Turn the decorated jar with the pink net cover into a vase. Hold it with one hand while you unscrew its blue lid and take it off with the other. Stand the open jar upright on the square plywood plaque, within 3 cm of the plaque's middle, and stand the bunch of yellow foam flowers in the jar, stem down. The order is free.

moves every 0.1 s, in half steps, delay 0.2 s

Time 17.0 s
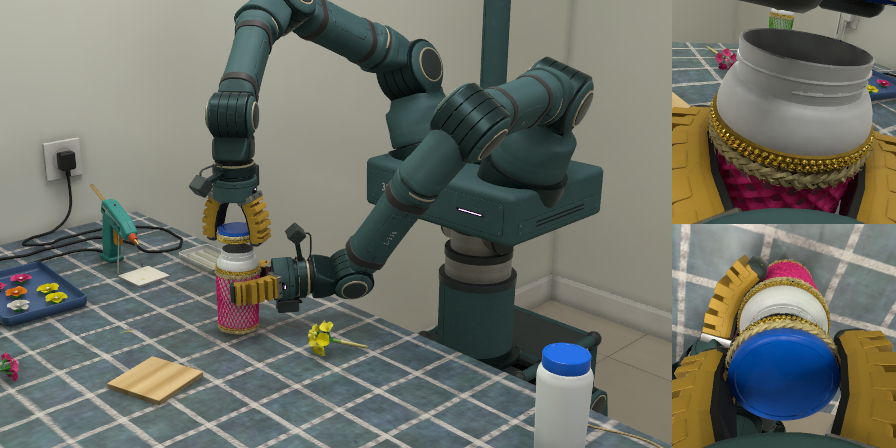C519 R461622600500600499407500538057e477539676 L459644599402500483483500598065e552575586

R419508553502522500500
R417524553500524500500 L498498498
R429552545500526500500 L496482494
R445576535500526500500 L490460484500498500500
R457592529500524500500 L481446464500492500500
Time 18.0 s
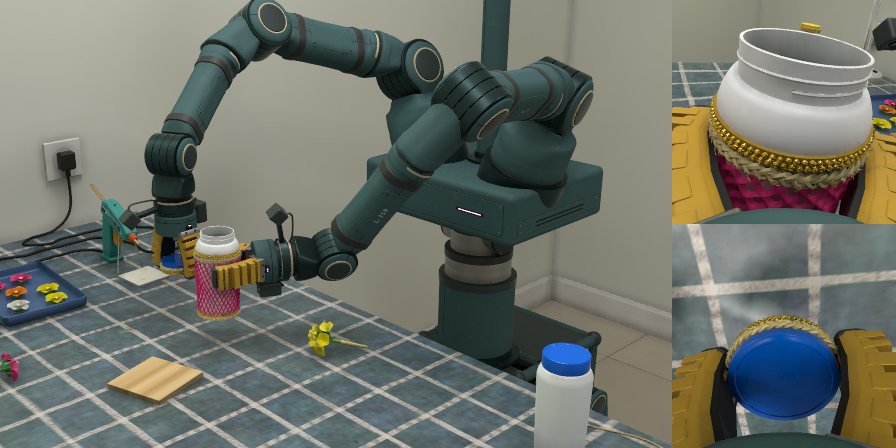C519 R433646618501600500427500568057e466552683 L452632586404500472472500596065e552567587

R500522502 L450498407500474500500
L452502409500474500500e464538523
L453514417500476500500e460550527
L463524431500482500500e462560527
L475530452500488500500
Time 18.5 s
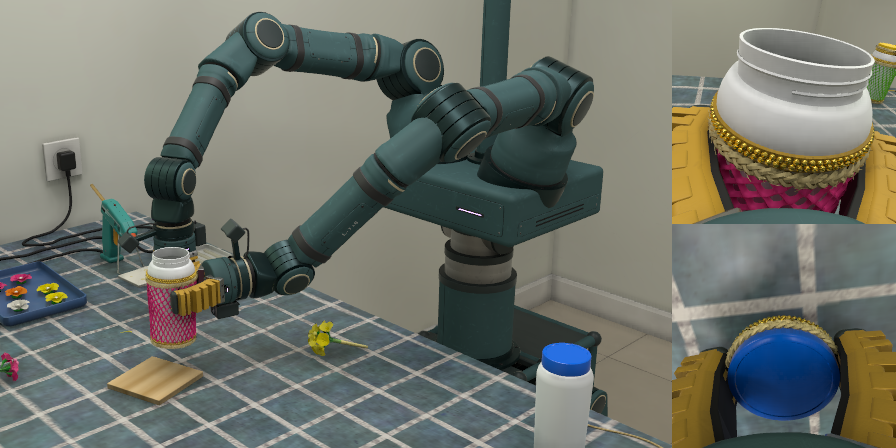C519 R432654618500600500429500571057e465559681 L438632561413500451451500587065e545575591

L485530470500492500500
L492520488
L498508496
hold
hold
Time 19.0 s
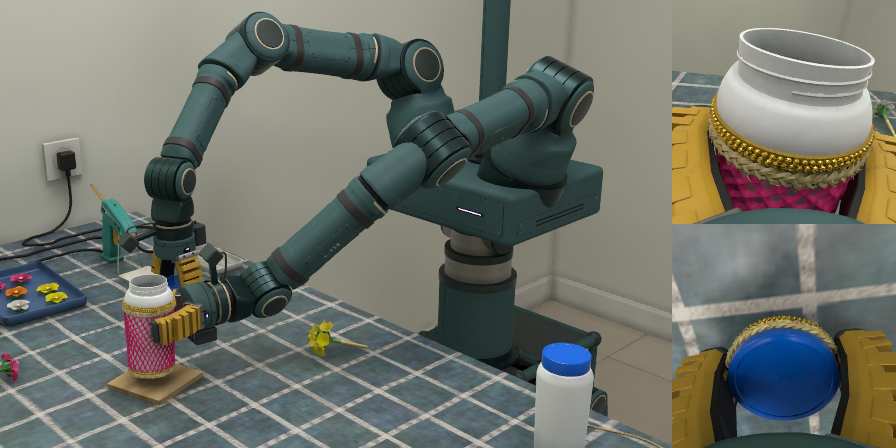C519 R432654618500600500429500570057e465558681 L433638552417500444444500583065e539587596

R500510500 L500508502
R500520500 L500514502
R500526500 L502516502
R500526498 L502514500
R500524498
R500520500 L500504500
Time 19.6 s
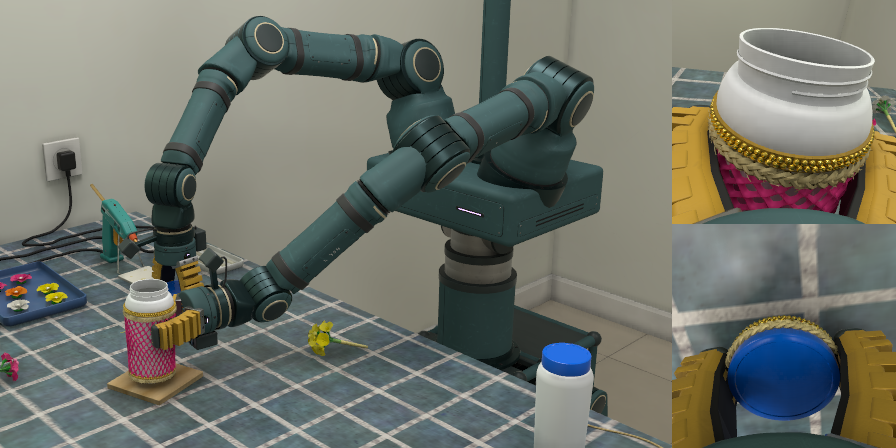C519 R432657618500600500429500570057e464561680 L433641552417500444444500583065e539589597

R500514502
hold
hold
hold
R500500498500500500529 L500502500500500500515
